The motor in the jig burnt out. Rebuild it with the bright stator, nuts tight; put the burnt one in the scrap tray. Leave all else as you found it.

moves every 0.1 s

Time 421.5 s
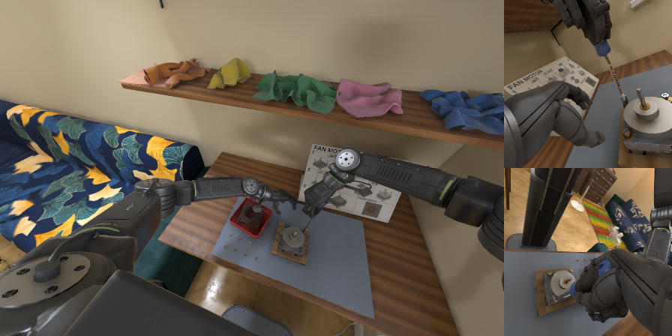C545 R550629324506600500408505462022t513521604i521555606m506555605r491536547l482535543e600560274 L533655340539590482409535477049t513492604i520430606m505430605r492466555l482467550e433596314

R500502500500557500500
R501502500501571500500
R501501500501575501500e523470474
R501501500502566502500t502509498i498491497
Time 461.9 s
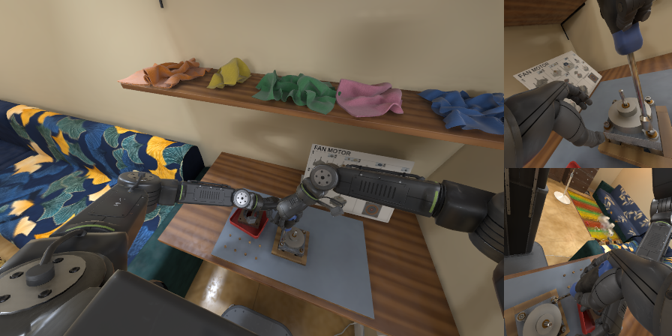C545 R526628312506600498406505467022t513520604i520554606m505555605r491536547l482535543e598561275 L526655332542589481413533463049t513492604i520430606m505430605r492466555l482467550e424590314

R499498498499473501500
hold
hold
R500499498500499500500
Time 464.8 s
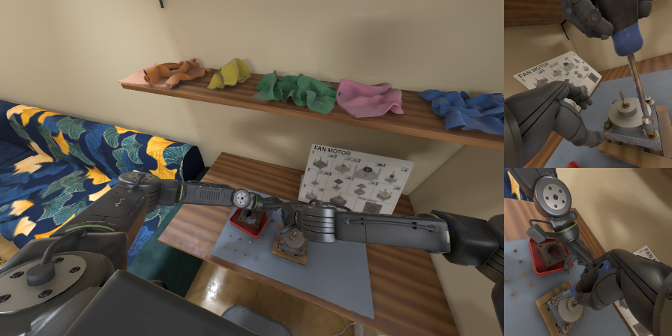C545 R526628313497600496485504599022t513521604i520554606m505555605r491536547l482535543e602570271 L526655332542589481413533464049t513492604i520430606m505430605r492466555l482467550e424591314

R499498497499440500500
R499498497499433501500e512460494
R500498498500434502500
R501497500501438502500
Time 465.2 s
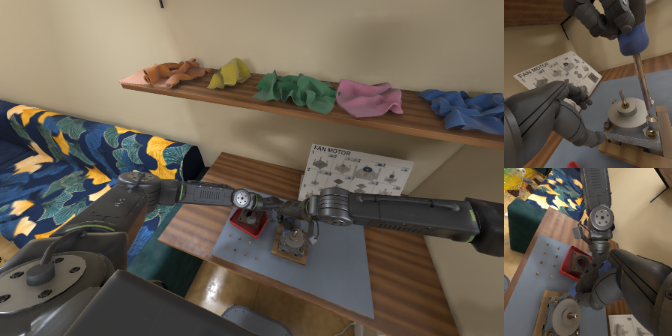C545 R526628311503600493423507563022t513520604i520554606m505555605r491536547l482535543e606559268 L526655332542589481413533464049t513492604i520430606m505430605r492466555l482467550e424591314

R500496501501441502500
R499497501501440502500
R499498499500434502500
R499498497499433502500
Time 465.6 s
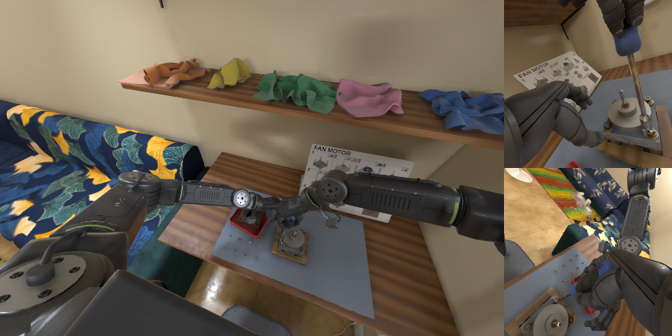C545 R526628312506600497400506500022t513521604i520554606m505555605r491536547l482535543e603559272 L526655332542589481413533464049t513492604i520430606m505430605r492466555l482467550e424590314

R499498497499440502500
R498498497499455502500e475512519
R499500498499473501500
R499502498
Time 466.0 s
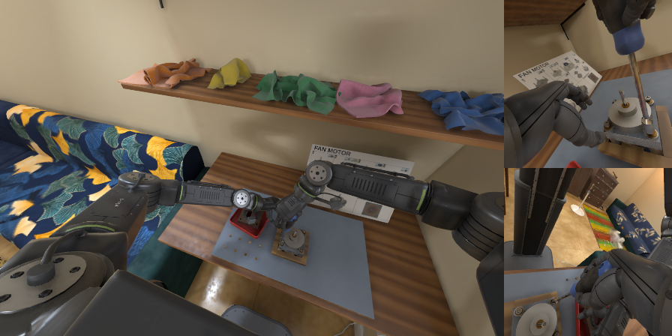C545 R526628312505600498412504453022t513520604i520554606m505555605r491536547l482535543e596564277 L526656332542589481413533464049t513492604i520430606m505430605r492466555l482467550e424591313

R500503498
R501504498500502499500
R501502499500510500500
R501502499500524500500
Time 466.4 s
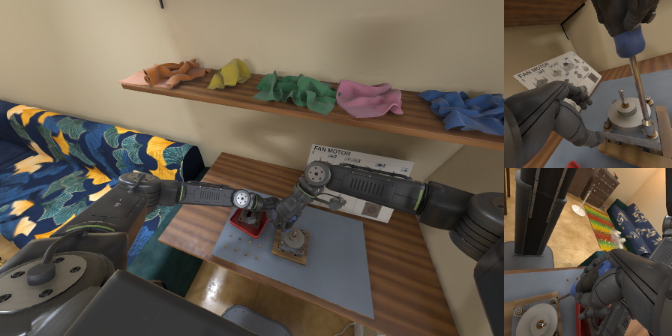C545 R526629312506600498410504457022t513521604i520554606m505555605r491536547l482535543e595565277 L526656332542589481413533464049t513492604i520430606m505430605r492466555l482467550e424591314

R500502500501544500500e522492483
R500502500501560499500
R501502500501565500500e522471483
R501502499501564501500
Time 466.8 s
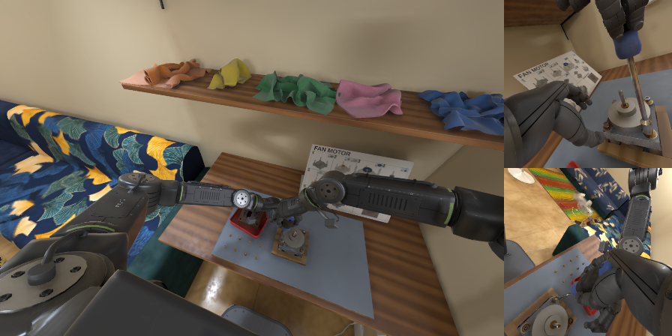C545 R526629313506600496402506517021t513521604i520555606m505556605r491536547l482535543e602560273 L526656332542589481413533464049t513492604i520430606m505430605r492466555l482467550e424591314

R500502498500561502500e514499485
R499502498500562502500
R500502500501566501500
R501501501502572501500t502508499i500492498m499493498
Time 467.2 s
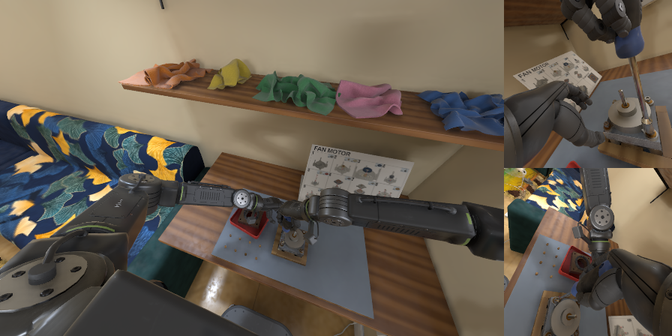C545 R526630312501600493435506576021t512521604i520554606m505556605r491536547l482535543e606562268 L526656332542589481413533464049t513492604i520430606m505430605r492466555l482467550e424591314

R501501502503574501500e486537508
R501501502503567501500e478525517
R500500501502552501500
R499497500501528500500
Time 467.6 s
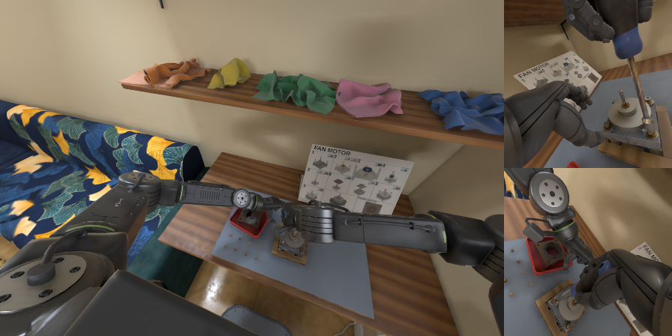C545 R526629313496600496499504600021t513520605i521553606m504555605r491536547l482535543e601571271 L526656332542589481413533464049t513492604i520430606m505430605r492466555l482467550e424591314

R499496499501507500500t501510498i498494498m500496498
R500495498501488500500
R500496498500473500500e514484491
R500497497499455500500e519475487
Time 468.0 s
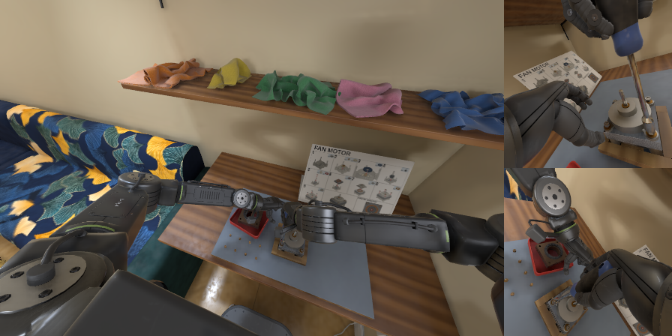C545 R526628313497600496486504599021t513520605i520554606m504555605r491536547l482535543e602570271 L526656332542589481413533464049t513492604i520430606m505430605r492466555l482467550e424591314

R499498497499441500500
R499498497499434500500
R500498498500434501500
R500497500500437502500
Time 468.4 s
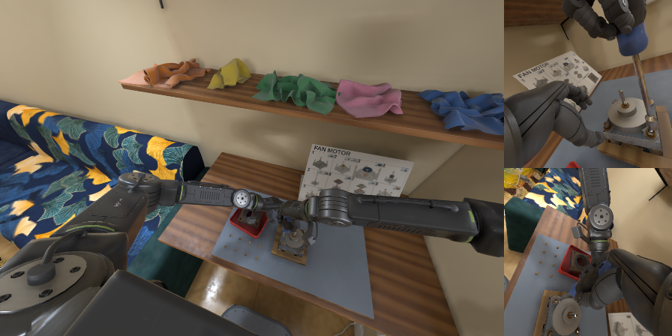C545 R526629311503600493424507565021t513520605i520554606m504555605r491536547l482535543e606559269 L526656332542589481413533464049t513492604i520430606m505430605r492466555l482467550e424591314

R500497501501440502500e492486510
R499496501501440503500e489506511
R499497499500435502500e483522515
R499497497499433502500
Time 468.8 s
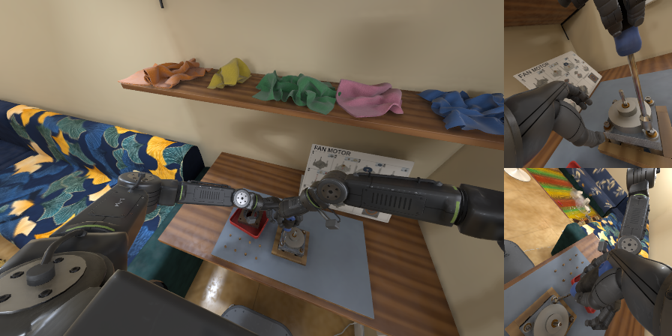C545 R526628312507600496400507502021t513521605i520554606m504555605r491536547l482535543e603558272 L526656332542589481413533464049t513492604i520430606m505430605r492466555l482467550e424591314

R499498497498440502500e474519521
R498498497498453502500
R498498498499471501500
R499498498t500510498m501495498
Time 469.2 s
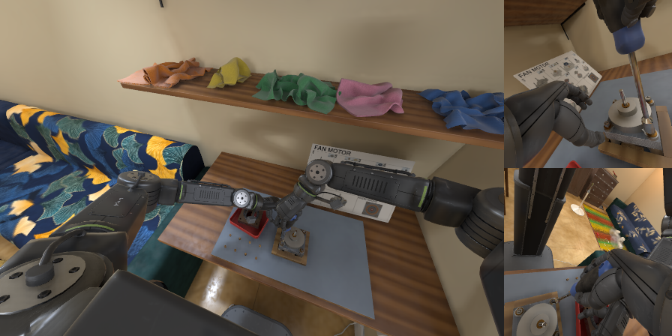C545 R526627312506600498411504454021t513521605i520554606m504555605r491536547l482535543e595562277 L526655332542589481413533463049t513492604i520430606m505430605r492466555l482467550e424590314

R500499498500495500500
hold
hold
R501501499
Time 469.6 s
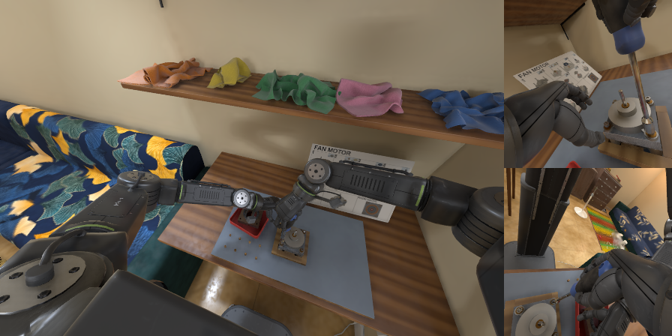C545 R526627312506600498413504452021t513521605i520554606m505555605r491536547l482535543e594562278 L526655332542589481413533464049t513492604i520430606m505430605r492466555l482467550e424590314

R501502499
R501504499
R501504499500501499500
R500503499500508500500
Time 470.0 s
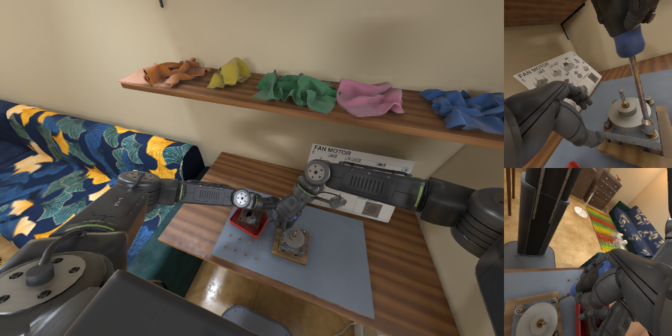C545 R526628312506600498412505452021t513521605i520554606m505555605r491536547l482535543e595563278 L526655332542589481413533464049t513492604i520430606m505430605r492466555l482467550e424590314

R500502499500518500500
R500502499500538500500e520491485
R500502500500556500500
R501502500500564500500
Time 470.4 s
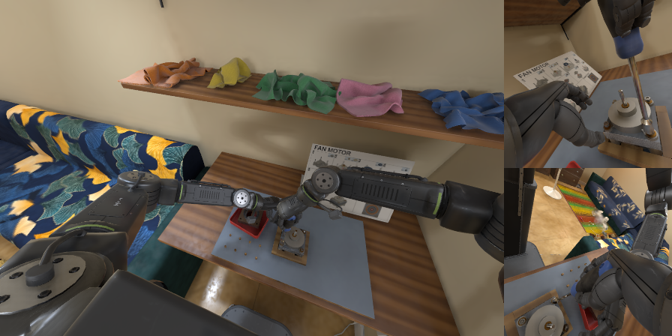C545 R526629312506600496400506493021t513521605i520554606m505555605r491536547l482535543e599560275 L526655332542589481413534464049t513492604i520430606m505430605r492466555l482467550e424590314

R501502500501562501500
R500502498500558501500e510475491
R499502497500556501500e512503488 Le501500499
R499502498500557501500
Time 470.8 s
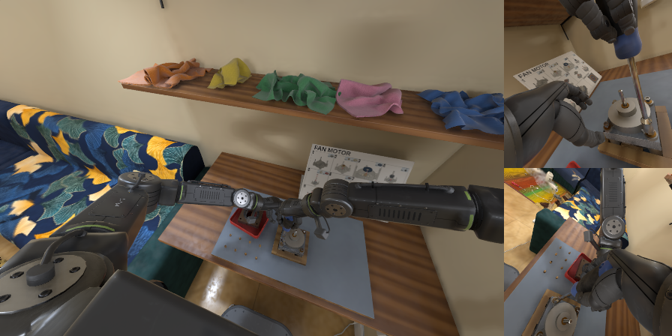C545 R526629312503600493417506555021t512521604i520554606m505556605r491536547l482535543e604553271 L526655332542589481413534464049t513492604i520430606m505430605r492466555l482467550e425591314

R500502500501562501500
R501501502502569501500
R501501502503570501500
R501501501503564501500
